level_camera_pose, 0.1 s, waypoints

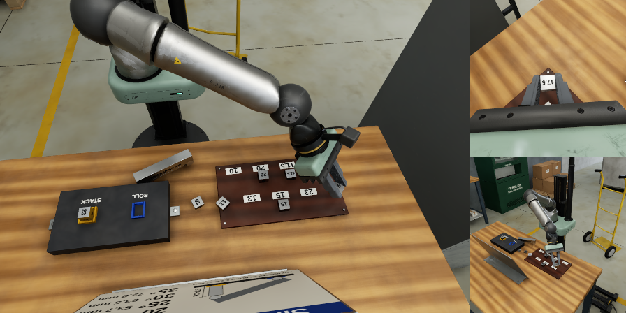R 226 540 274, 56 75 -35, -53 0 -85, 23. Camera 1446, 1 84 54, 100 -1 0
R556635318556575465447500415023

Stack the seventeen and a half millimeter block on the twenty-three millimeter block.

R540628313557574464447500415013
